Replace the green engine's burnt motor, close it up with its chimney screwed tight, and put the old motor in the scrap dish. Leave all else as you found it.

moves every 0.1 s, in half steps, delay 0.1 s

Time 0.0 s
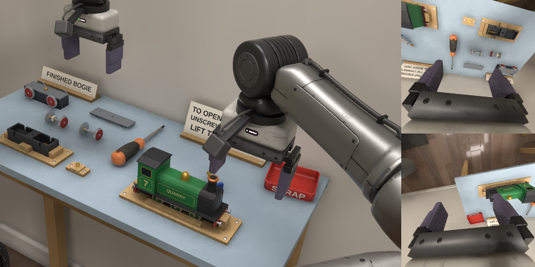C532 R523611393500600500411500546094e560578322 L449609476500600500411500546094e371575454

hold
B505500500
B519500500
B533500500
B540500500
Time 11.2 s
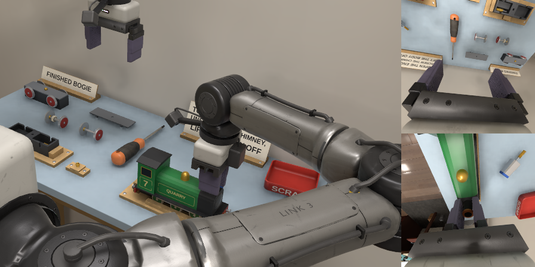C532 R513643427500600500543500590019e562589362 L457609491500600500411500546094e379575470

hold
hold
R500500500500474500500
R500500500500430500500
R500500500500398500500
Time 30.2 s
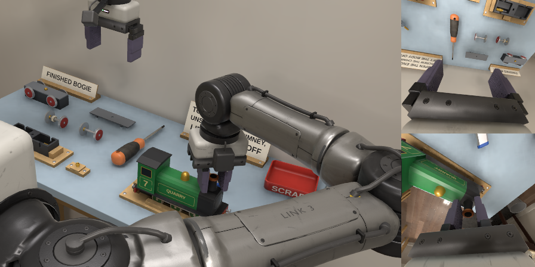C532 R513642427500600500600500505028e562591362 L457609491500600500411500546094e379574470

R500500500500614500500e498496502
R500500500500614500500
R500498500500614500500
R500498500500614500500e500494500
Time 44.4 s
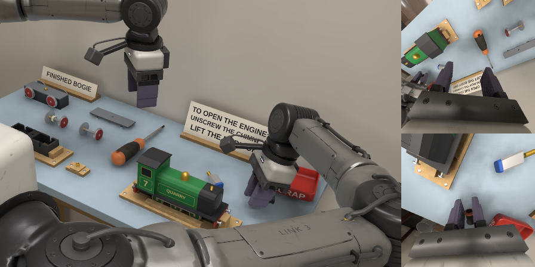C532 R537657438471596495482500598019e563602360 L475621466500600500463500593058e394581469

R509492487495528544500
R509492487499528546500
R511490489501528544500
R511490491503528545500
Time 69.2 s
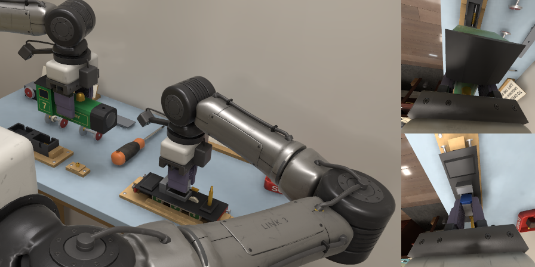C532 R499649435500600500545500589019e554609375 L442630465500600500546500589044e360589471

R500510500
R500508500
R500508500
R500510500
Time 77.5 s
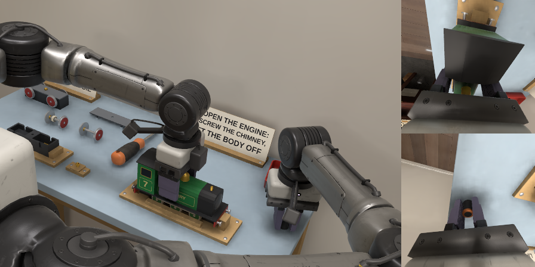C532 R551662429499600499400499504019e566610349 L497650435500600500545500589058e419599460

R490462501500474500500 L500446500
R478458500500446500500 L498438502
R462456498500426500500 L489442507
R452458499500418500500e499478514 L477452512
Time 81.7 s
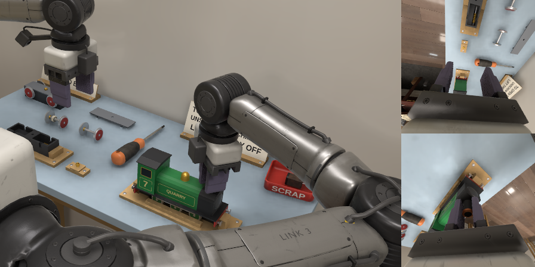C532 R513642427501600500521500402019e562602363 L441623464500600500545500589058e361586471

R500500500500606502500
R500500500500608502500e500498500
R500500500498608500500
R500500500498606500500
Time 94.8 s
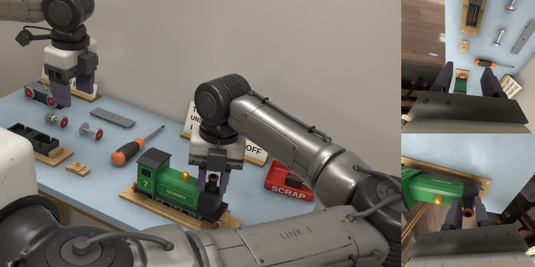C532 R513643427501600501599499517028e562601362 L441623464500600500545500589058e361586471

R500500500500476500500
hold
hold
R500500500500502500473
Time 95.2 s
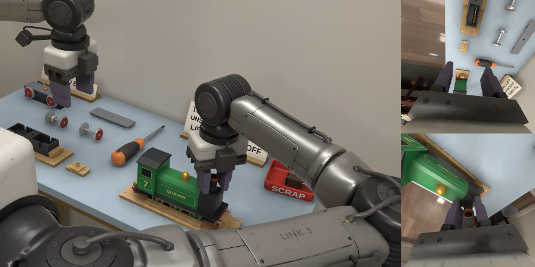C532 R513643427501600501593499536028e562601362 L441623464500600500545500589058e361586471

hold
hold
hold
hold
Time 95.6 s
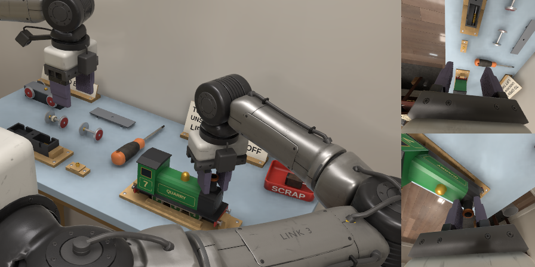C532 R513643427501600501594499535020e562601362 L441623464500600500545500589058e361586471

hold
R498500500500506500500
R500500500500546500500
R500500500500590500500e500500500
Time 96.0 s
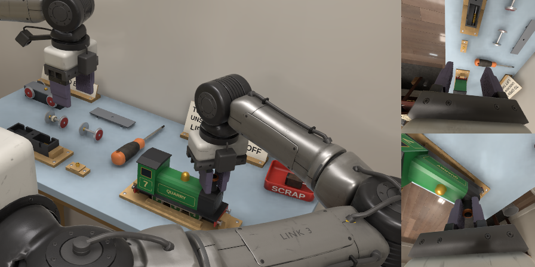C532 R513643427501600501596499529019e562601362 L441623464500600500545500589058e361586471

R500500500500610500500
R500500500500614500500
R500500500500612500500e500498502
R500500500500614500500
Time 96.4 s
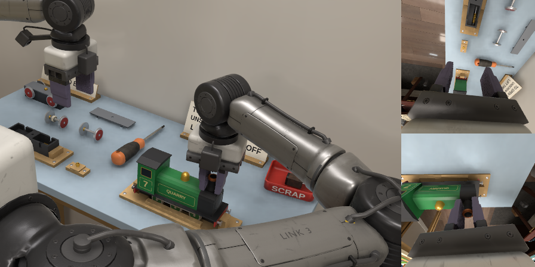C532 R513643427501600500587499451019e562601363 L441623464500600500545500589058e361586471

R500500500500614500500
R500500500500614500500
R500500500500612500500
R500500500500614500500
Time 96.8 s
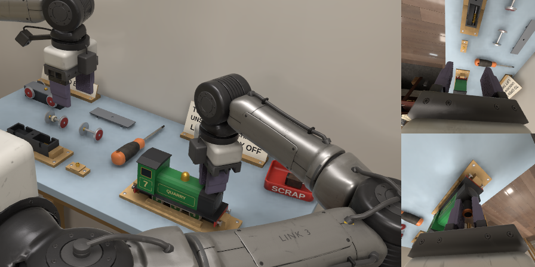C532 R513643427501600499520499402019e562603363 L441623464500600500545500589058e361586471

R500500500500614500500e500496500
R500500500500612500500
R500500500500612500500
R500500500500614500500
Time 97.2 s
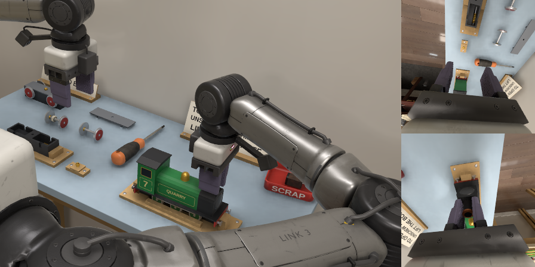C532 R513643427500600499439499420019e562603363 L441623464500600500545500589058e361586471

R500500500500614500500
R500500500500614500500
R500500500500614500500e502498496
R500500500500614500500
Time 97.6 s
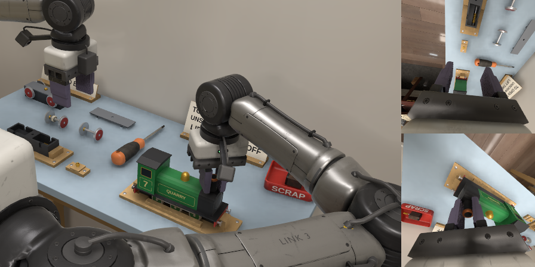C532 R513643427499600500400499494019e562604362 L441623464500600500545500589058e361586471

R500500500500614500500
R500500500500614500500
R500500500500614500500
R500500500500614500500e500496500
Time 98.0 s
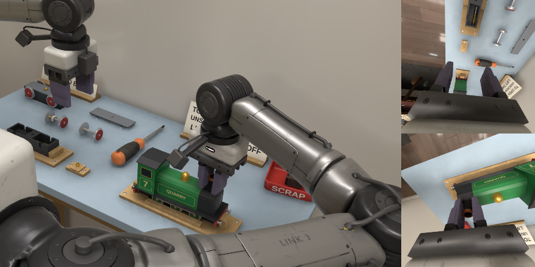C532 R513643427499600500430499572019e562605362 L441623464500600500545500589058e361586471

R500500500500612500500
R500500500500612500500
R500500500500614500500
R500500500500608500500
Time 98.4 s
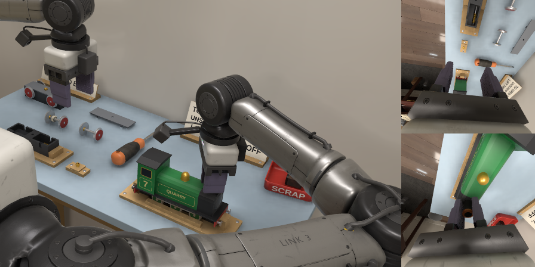C532 R513643427500600501508499600019e562605362 L441623464500600500545500589058e361586471

R498500500500566500500
R498500500500522500500
hold
hold
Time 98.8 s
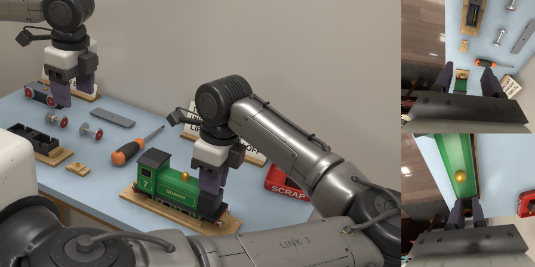C532 R513643427500600501546499589019e562606362 L441623464500600500545500589058e361586471

R500500502500500500510
R500500502500500500509
hold
hold
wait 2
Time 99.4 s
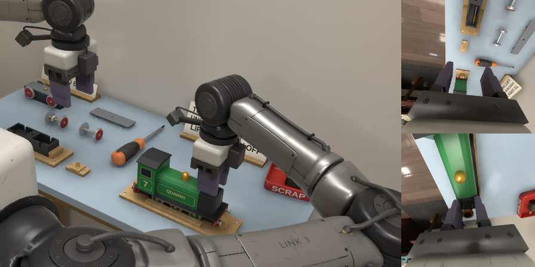C532 R513643428500600501546499589028e562606362 L441623464500600500545500589058e361586471

R500500498500476500500
R500500498500430500500e500492500
R500500500500398500500
R500500500500386500500
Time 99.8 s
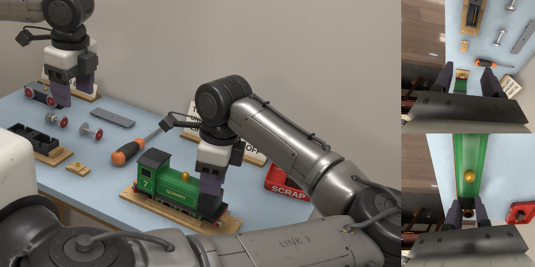C532 R513643427500600501503499600028e562605362 L441623464500600500545500589058e361586471

R500502500500386500500
R500500500500386500500
R500500500500386500500e500490502
R500500500500386500500
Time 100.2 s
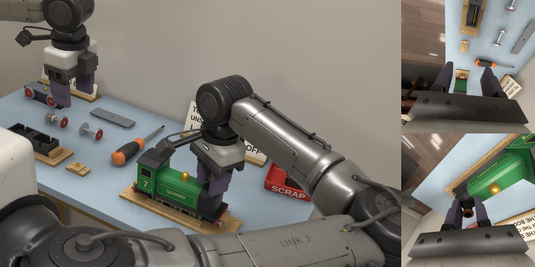C532 R513643427499600500426499568028e562604362 L441623464500600500545500589058e361586471

R500498500500386500500
R500500500498388500500
R500500500500386500500
R500500500500386500500e500492502
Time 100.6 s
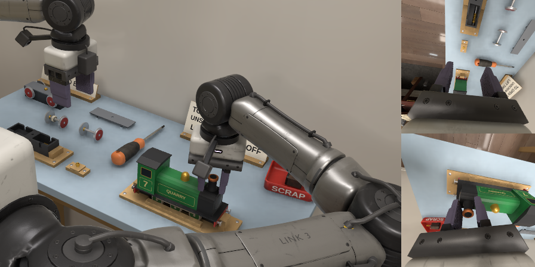C532 R513643427499600499401499489028e562604362 L441623464500600500545500589058e361586471

R500500500500386500500
R500500500500386500500
R500500500500386500500
R500500500500388500500
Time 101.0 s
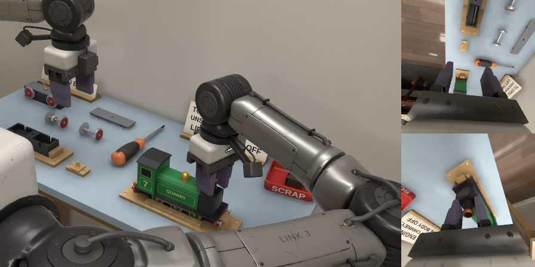C532 R513643427500600499443499418028e562603363 L441623464500600500545500589058e361586471

R500500500500386500500e502492498
R500500500502386500500
R502498500502388500500
R500500500500388500500
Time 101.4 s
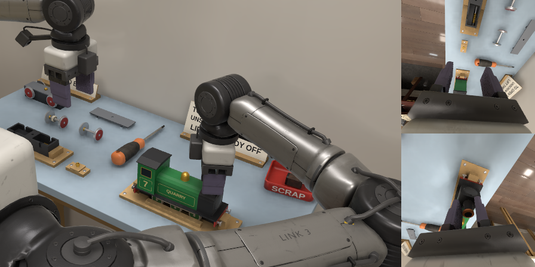C532 R513643427500600500525500403028e562602362 L441623464500600500545500589058e361586471

R500500500500386500500
R500500500500386500500e500494500
R500500500500388498500
R500500500500386500500
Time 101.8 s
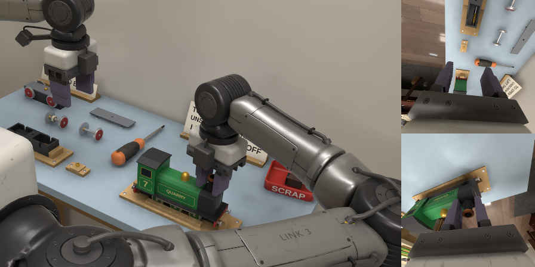C532 R513643427501600500589499455028e562602363 L441623464500600500545500589058e361586471

R500500500500386500500
R500500500500386500500e500492500
R500500500500412500500
R500500500500458500500
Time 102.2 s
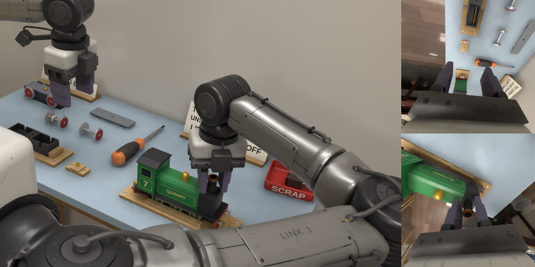C532 R513643427501600501595499531028e562601362 L441623464500600500545500589058e361586471

R500500500500488500500
hold
R500500500
R500500500500502500473
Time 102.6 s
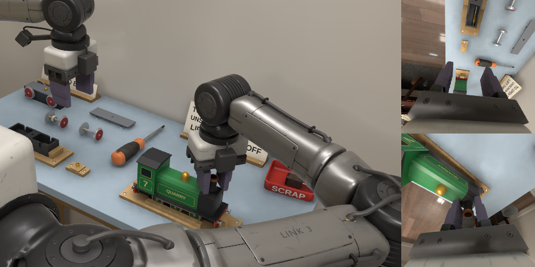C532 R513643427501600501593499536028e562601362 L441623464500600500545500589058e361586471

hold
hold
hold
hold
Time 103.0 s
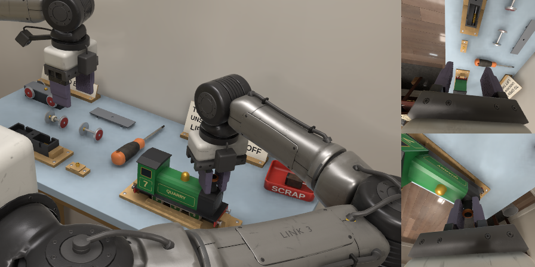C532 R513643427501600501594499535019e562601362 L441623464500600500545500589058e361586471

hold
R500500500500526500500
R500500500500570500500
R500500500500602500500
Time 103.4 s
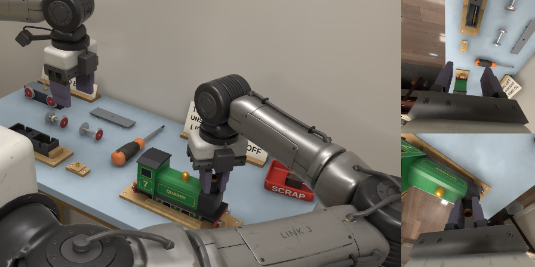C532 R513643427501600500599499512019e562601362 L441623464500600500545500589058e361586471

R500500500500612500500e500500502
R500500500500614500500
R500500500500614500500
R500500500500614500500
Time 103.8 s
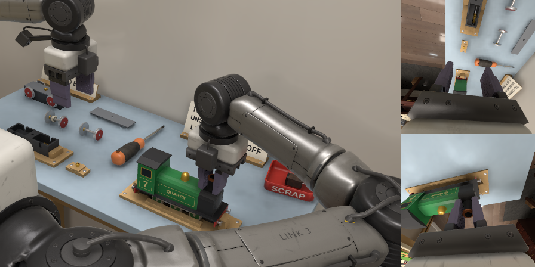C532 R513643427501600500574499433019e562602363 L441623464500600500545500589058e361586471

R500500500500612500500e500500500
R500500500500612500500
R500500500500614500500
R500500500500614500500
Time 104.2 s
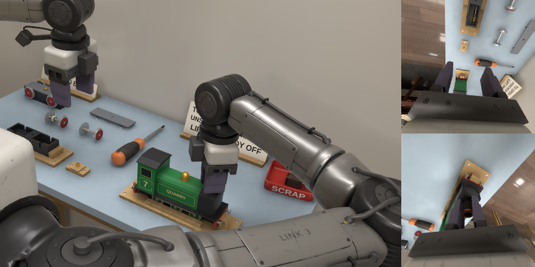C532 R513643427500600499499499400019e562603363 L441623464500600500545500589058e361586471

R500500500500614500500e500498500
R500500500500614500500
R500500500500614500500
R500500500500612500500
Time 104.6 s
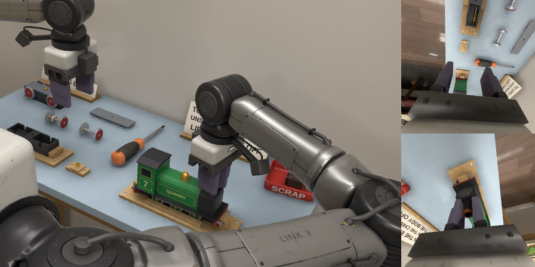C532 R513643427500600499423499436019e562603362 L441623464500600500545500589058e361586471

R500500500500612500500
R500500500500614500500e500498500
R500500500500614500500
R500500500500614500500
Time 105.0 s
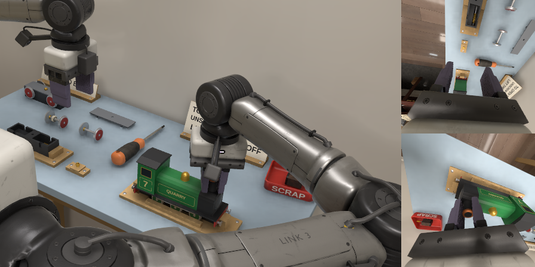C532 R513643427499600500401499515019e562604362 L441623464500600500545500589058e361586471

R500500500500614500500
R500500500500612500500
R500500500500612500500
R500500500500614500500e500496500
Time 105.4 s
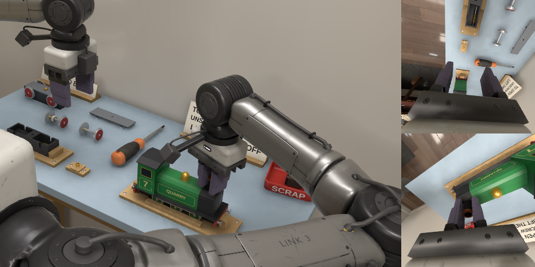C532 R513643427499600500447499585019e562605362 L441623464500600500545500589058e361586471

R500500500500614500500
R500500500500614500500
R500500500500614500500
R500500500500588500500
